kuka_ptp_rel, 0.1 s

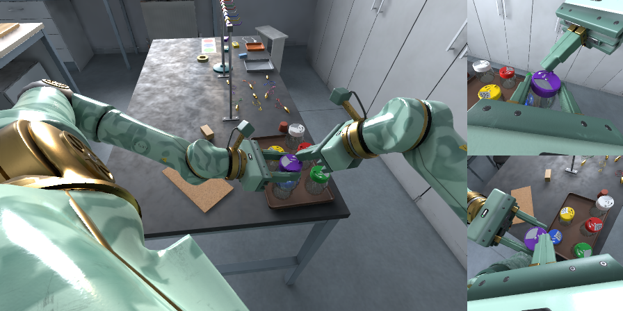R joints 76 -6 -71 70 -121 77 -50, 462 211 216, -6 65 -76, 99 10 1, 0. L joints 20 78 -52 135 -23 -30 -81, 437 225 186, 83 -48 -29, -51 -86 -1, 51. Torso joints 346. Camera 117 60 582, 46 51 -73, 74 -67 0

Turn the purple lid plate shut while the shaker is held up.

R: PTP_REL {A1 0.17, A2 -0.23, A3 0.05, A4 -0.39, A5 0.10, A6 0.06, A7 -0.16}
L: PTP_REL {A1 -0.26, A2 0.26, A3 0.22, A4 -0.03, A5 -0.47, A6 0.20, A7 0.48}
L: GRIP(40.0)
